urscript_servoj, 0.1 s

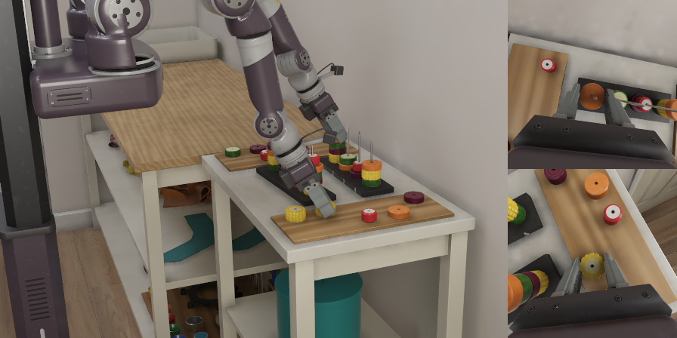R joints -5 36 87 47 -152 21 -9, 457 -195 25, 48 -13 -87, -26 -96 0, 42. L joints -13 64 22 70 -130 9 -38, 611 93 87, 50 1 -86, 2 -100 0, 45. Torso joints 906. Base. Camera -131 -1592 638, 28 90 -33, 95 -31 -4
servoj([-0.0800, 0.6333, 1.5181, 0.8195, -2.6490, 0.3673, -0.1621]) # right
rq_move(142) # right
servoj([-0.2189, 1.1236, 0.3779, 1.2187, -2.2647, 0.1513, -0.6661]) # left
rq_move(132) # left
set_torso([0.906])
set_base([0.000, 0.000, 0.0000])

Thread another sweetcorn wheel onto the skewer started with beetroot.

servoj([-0.0775, 0.6351, 1.5160, 0.8181, -2.6498, 0.3649, -0.1633]) # right
rq_move(151) # right
servoj([-0.2200, 1.1359, 0.3613, 1.2225, -2.2516, 0.1507, -0.6782]) # left
rq_move(119) # left
set_base([0.000, 0.000, 0.0004])
